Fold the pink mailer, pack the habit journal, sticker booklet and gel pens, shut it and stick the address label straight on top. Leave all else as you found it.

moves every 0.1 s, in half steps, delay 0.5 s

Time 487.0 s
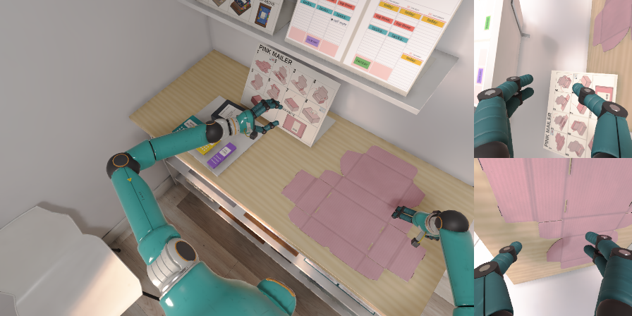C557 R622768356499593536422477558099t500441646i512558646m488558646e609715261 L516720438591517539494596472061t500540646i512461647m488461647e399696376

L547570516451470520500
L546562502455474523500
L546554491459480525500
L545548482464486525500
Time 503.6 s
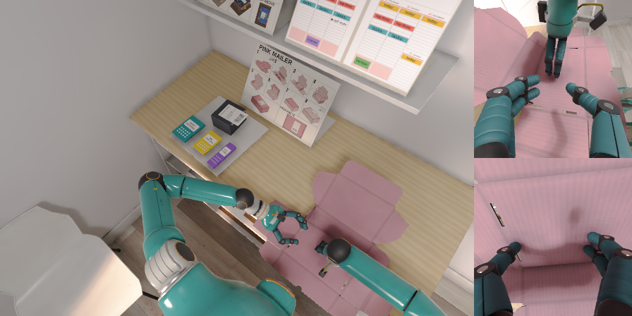C557 R560793335511598516425498567101t500440645i512560646m488557647e602723270 L527775351578552466448526419040t500529645i512472647m488471646e409728378

L487510487506508487500
hold
hold
hold
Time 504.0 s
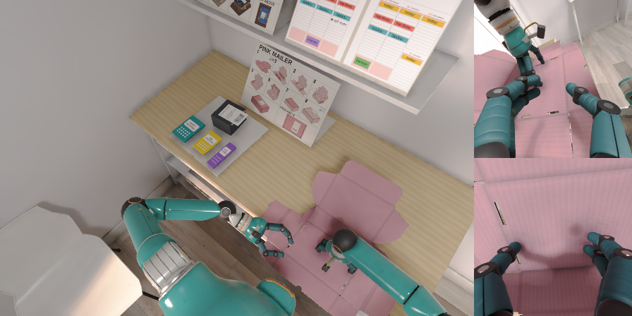C557 R560793336504600507426499567101t500440645i512561646m488557647e602723272 L515777340583534456444553436040t500529645i512472647m488472646e393744359

hold
L502502503
L503504505
hold
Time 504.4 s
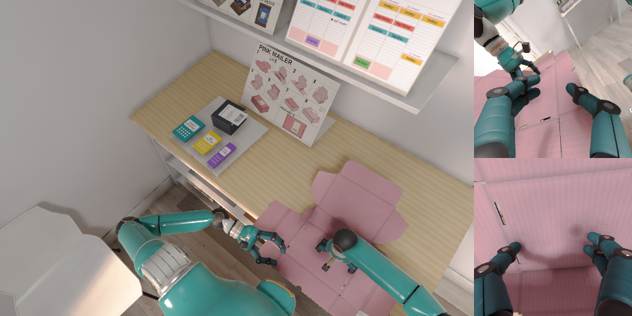C557 R560793336504600506426499567101t500440645i512561646m488557647e601723272 L510779335583525451448564444040t500529645i512472647m488472646e390751349

hold
hold
L493522488503500493500
R507528500497502495500 L484544474506502487500
R507530500 L484554470508502486500
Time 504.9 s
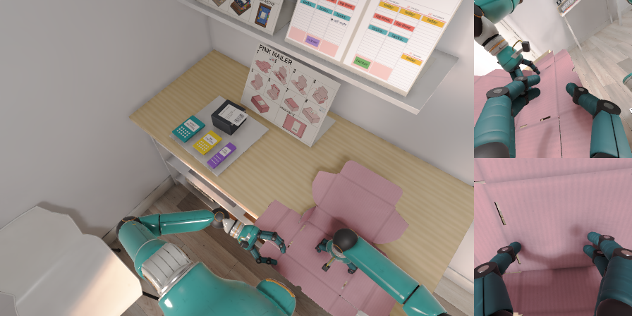C557 R560793336504600506426499567101t500440645i512561646m488557647e601723272 L510779335583525451448564444040t500529645i512472647m488472646e390751349

L488554477509502488500
L499552494508502490500
L509546511506502494500
L520526525500502500500
L527502533494502506500
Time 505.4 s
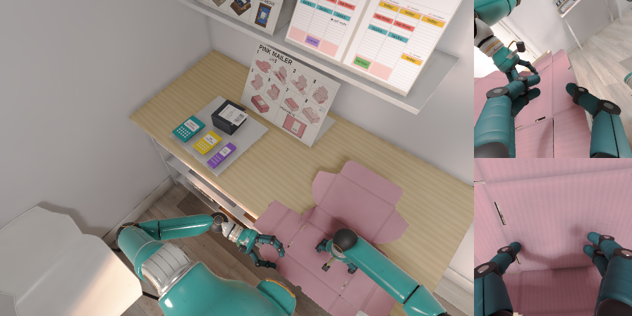C557 R560793336504600506426499567102t500440645i512561646m488557647e601723272 L509784332584522451451568446040t500529645i512472647m488472646e389755343

L525478529481502519500e519480561
L517462520468504529500e512462577
L519460519465502535500
L525466522467502539500
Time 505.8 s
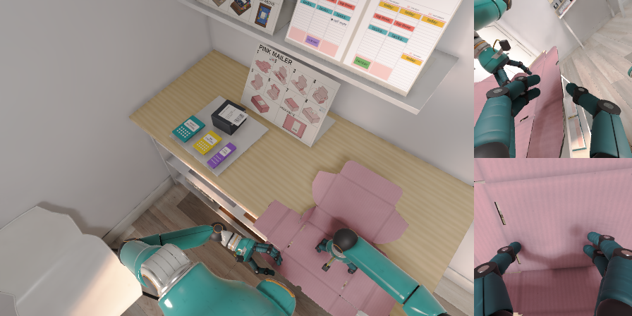C557 R560793336504600506426499567102t500440645i512561646m488557647e601723272 L508794330585518451456575451040t500529645i512472647m488472646e391762334

L534470528470502542500t500495499
L539474533472504543500t500494499
L546480540477506540500t500493499
L552488546483510534500t500492499
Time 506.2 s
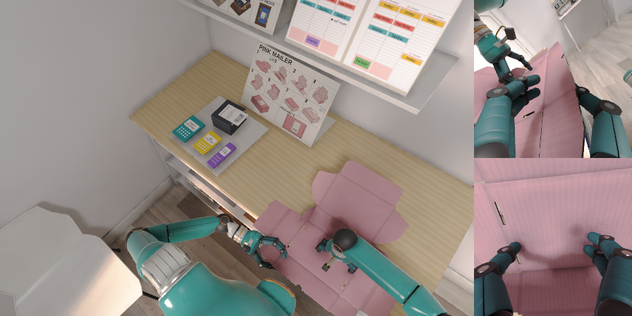C557 R560793336504600506426499567102t500440645i512561645m488557647e601723272 L512791335582521446446562443042t500532646i512472647m488472646e395759345

L551496549493512523500t500491499
L547504546502510511500
L537514538508508498500t500491499
L528518530509506492500t500491499
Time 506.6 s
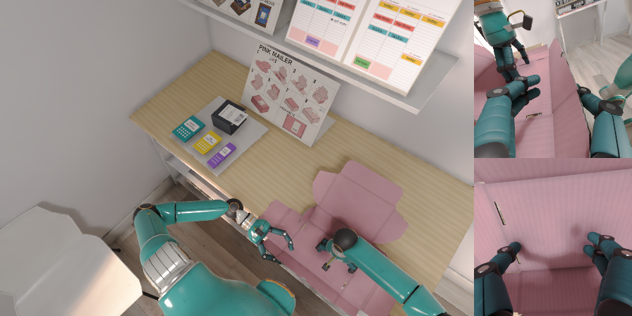C557 R561793336504600507426499567102t500440645i512561645m488557647e601723272 L517785340572533439431529434044t500533646i512472647m488472646e404750362

L518514517
L506508506
Rt500502501 L488502488494492506500t500494498m500498500e476490499
L469494472486486511500e451484493
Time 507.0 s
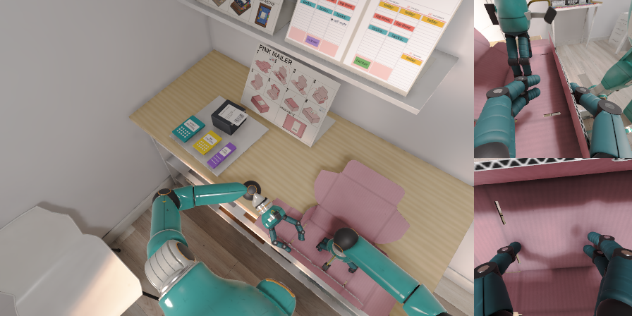C557 R561793336505600507427499568102t500440645i512561645m488557647e601723272 L527783349560541431422512438042t500531646i512472647m488472646e419747373

L454504467481486511500e443490483
L447520474483490510500t500499500
Rt500503501i500498502m500499500 L445526491487494510500t500501500
Ri500497502 L448522506494500509500
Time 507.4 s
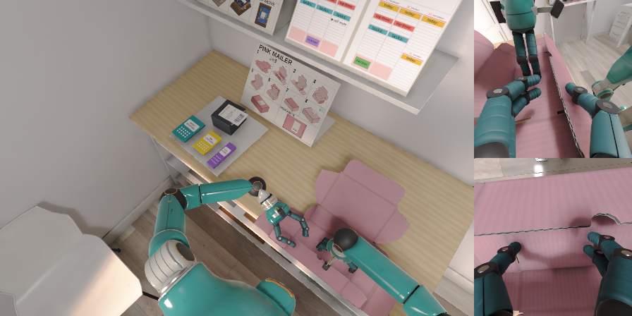C557 R561793336505600507427499568102t500440645i512561645m488557647e601723272 L529784352560541432421518441038t500528646i512472647m488473646e423748373

L452518525500504507500t500503501
L460512538504504507500t500504501
L482500551507504507500
L505492558509502511500
